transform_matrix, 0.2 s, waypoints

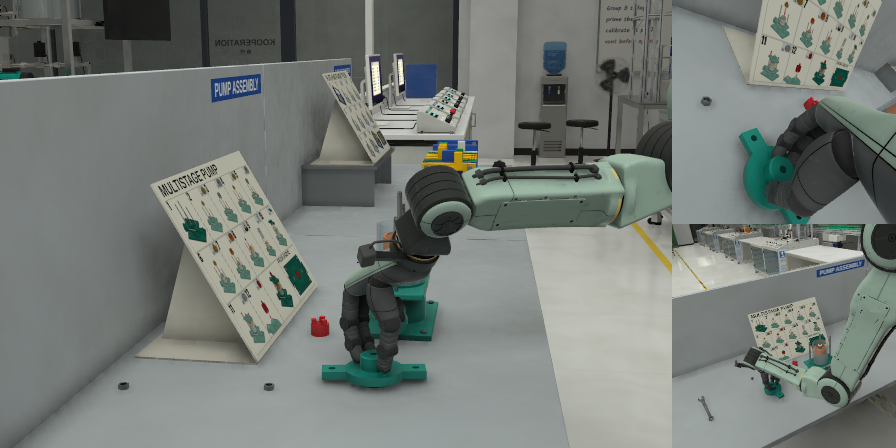R 584 104 38, 0 0 -100, 63 -78 0, 29, tips 20 30 149, 32 78 150, 9 79 150, -13 50 71. Base. Camera 436 1216 448, 17 -96 -20, -98 -17 -1
matrix: 0.776 0.631 -0.005 0.584 0.631 -0.776 0.000 0.104 -0.004 -0.003 -1.000 0.038; gripper: 0.029; thumb: 0.020 0.030 0.149; index: 0.032 0.078 0.150; middle: 0.009 0.079 0.150; ring: -0.013 0.050 0.071
base: 0.000 0.000 0.000

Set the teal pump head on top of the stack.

matrix: 0.770 0.638 -0.004 0.585 0.638 -0.770 -0.001 0.105 -0.003 -0.002 -1.000 0.068; gripper: 0.014; thumb: 0.023 0.063 0.138; index: 0.029 0.062 0.145; middle: 0.008 0.063 0.144; ring: -0.013 0.050 0.069
